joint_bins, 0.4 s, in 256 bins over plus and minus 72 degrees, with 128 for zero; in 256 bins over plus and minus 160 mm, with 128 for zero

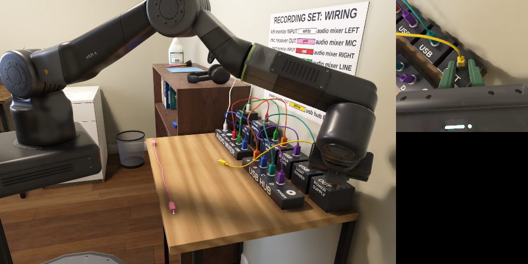R joints 53 78 29 48 71 -95, 602 -537 841, 64 33 -70, 45 -89 -1, 23. Torso joints 478. Base. Camera 20 -835 1153, 52 79 -34, 84 -55 0

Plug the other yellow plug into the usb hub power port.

132 122 133 126 130 128 46 128 128 128 128
